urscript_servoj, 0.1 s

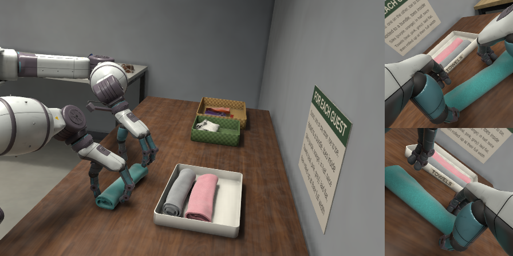R joints 133 48 -106 117 50 -67 80, 763 -134 827, 5 -1 -100, 100 1 5, 63, tips 21 17 153, 30 100 155, 5 100 155. L joints 122 40 -87 110 54 -69 59, 788 31 874, 5 -1 -100, -95 29 -5, 63, tips 21 -16 153, 30 -100 155, 5 -100 155. Torso joints 292. Base. Camera 1093 -1069 1402, -10 94 -33, 99 14 9
servoj([2.3242, 0.8315, -1.8542, 2.0342, 0.8671, -1.1728, 1.3905]) # right
rq_move(121) # right
set_thumb([0.021, 0.017, 0.153]) # right
set_index([0.030, 0.100, 0.155]) # right
set_middle([0.005, 0.100, 0.155]) # right
servoj([2.1288, 0.6924, -1.5104, 1.9156, 0.9450, -1.2055, 1.0210]) # left
rq_move(119) # left
set_thumb([0.021, -0.016, 0.153]) # left
set_index([0.030, -0.100, 0.155]) # left
set_middle([0.005, -0.100, 0.155]) # left
set_torso([0.292])
set_base([0.000, 0.000, 0.0000])

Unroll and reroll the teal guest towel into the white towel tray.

rq_move(120) # right
set_thumb([0.021, 0.016, 0.153]) # right
servoj([2.1207, 0.6917, -1.5129, 1.9124, 0.9380, -1.2003, 1.0212]) # left
rq_move(115) # left
set_thumb([0.021, -0.015, 0.153]) # left
set_index([0.030, -0.101, 0.155]) # left
set_middle([0.005, -0.102, 0.155]) # left
set_base([0.000, 0.000, 0.0002])
